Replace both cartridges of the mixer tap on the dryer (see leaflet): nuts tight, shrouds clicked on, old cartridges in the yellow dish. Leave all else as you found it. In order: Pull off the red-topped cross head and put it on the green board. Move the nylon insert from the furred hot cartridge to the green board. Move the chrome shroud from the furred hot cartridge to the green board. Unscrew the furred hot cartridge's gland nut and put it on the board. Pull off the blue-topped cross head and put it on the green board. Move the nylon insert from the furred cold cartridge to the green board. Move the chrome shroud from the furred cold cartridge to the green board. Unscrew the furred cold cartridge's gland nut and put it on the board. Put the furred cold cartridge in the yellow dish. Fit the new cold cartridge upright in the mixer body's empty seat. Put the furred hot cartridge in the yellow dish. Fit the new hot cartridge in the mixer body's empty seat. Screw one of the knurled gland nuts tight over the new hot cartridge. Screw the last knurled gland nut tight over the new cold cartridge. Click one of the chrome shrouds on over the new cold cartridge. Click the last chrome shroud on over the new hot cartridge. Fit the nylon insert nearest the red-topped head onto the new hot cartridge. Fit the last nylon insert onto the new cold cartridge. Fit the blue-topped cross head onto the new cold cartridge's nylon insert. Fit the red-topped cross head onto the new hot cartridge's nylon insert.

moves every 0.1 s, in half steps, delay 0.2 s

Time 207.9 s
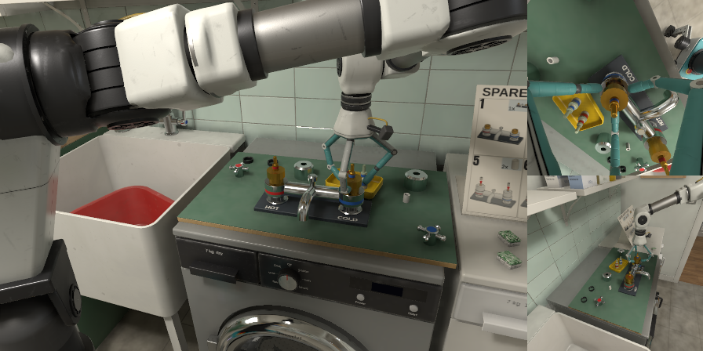C529 R542619434500600500405500469049t500469670i526515669m473516670e548512351

R498498500500354500500e502512502
R498496500500354500500
R498496498500354500500e502516500
R498498498500354500500
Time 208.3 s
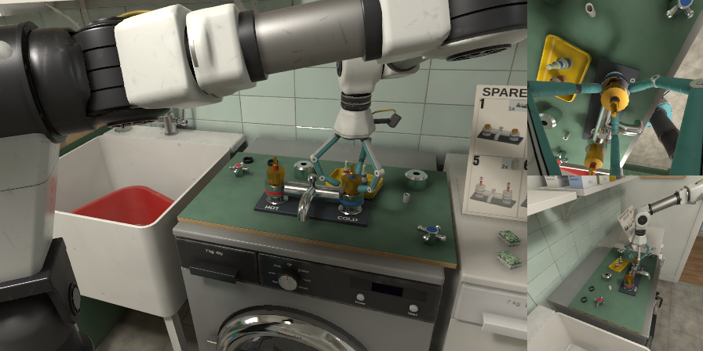C529 R542619434500600500465500406050t500469670i527515670m473516670e549514350

R496498498500354500500
R496498498500356500500e502512502
R498498500500356500500
R498498500500354500500
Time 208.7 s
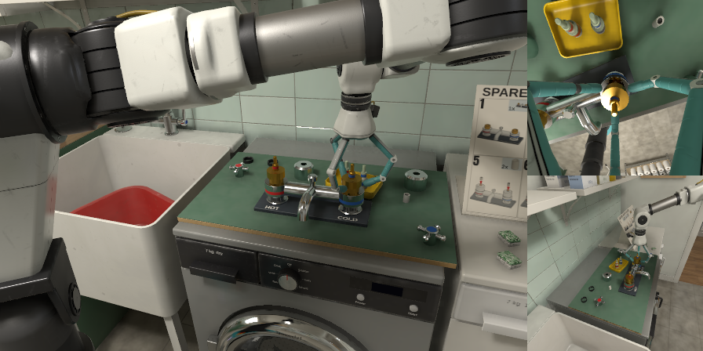C529 R542619434500600500552500414050t500469670i527515670m473516670e549515350

R498498500500354500500e500506500
R498496500500354500500
R498496498500354500500e502516498
R498496498500354500500
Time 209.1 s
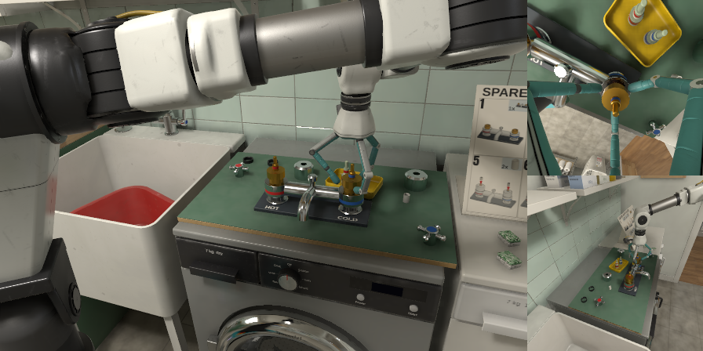C529 R542619434500600500599500487050t500469670i527515670m473516670e549516349

R498498498500354500500
R498500500500364500500e500506504
R498498500500404500500
hold
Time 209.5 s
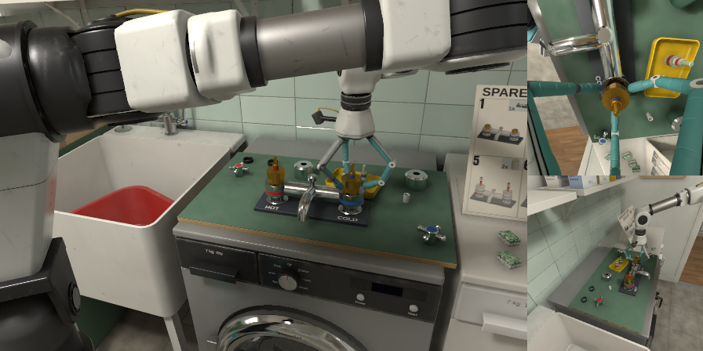C529 R542619434500600500573500569050t500469670i527515670m473516670e549517349

hold
hold
hold
R496498500500502500500t500503498i498499498m503499498
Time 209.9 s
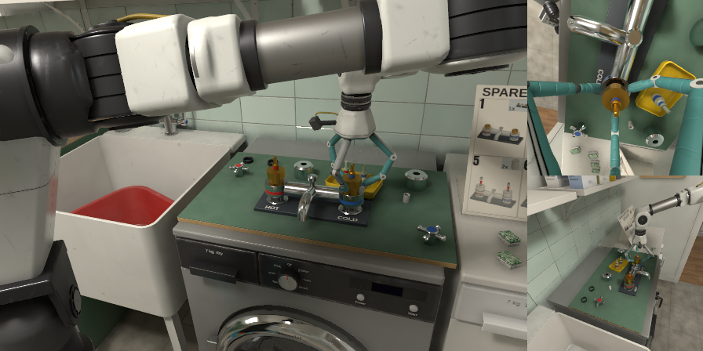C529 R542619434500600500557500582050t500469670i527515670m473516670e549517349

R496498500500504500500t500505498i496498498m505497498
R496498500500506500500i496498498
R498498500500510500500t500504499m503498499
R498498500500520500500t500506499i499500499m500500499
R498496500500536500500t500505497i494497497m506496497
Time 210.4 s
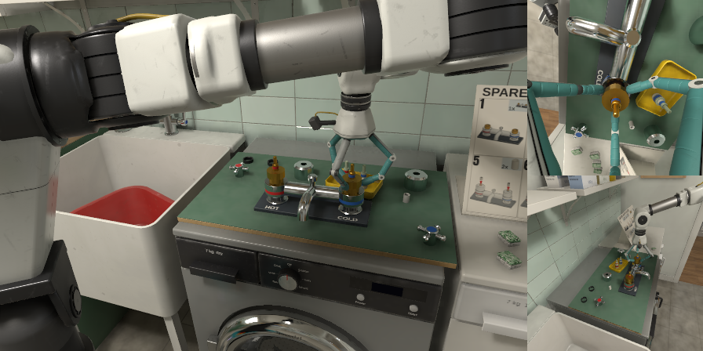C529 R542619434500600500560500580042t500473668i524514668m476514668e549517349

R498496500500572500500t500513493i484491492m516490492e502504504
R498498500500606500500t500517490i478488488m522487488
R498496500500628500500t500515491i480489489m519489489e502502506
R498496500500636500500t500516491i479490489m520488489
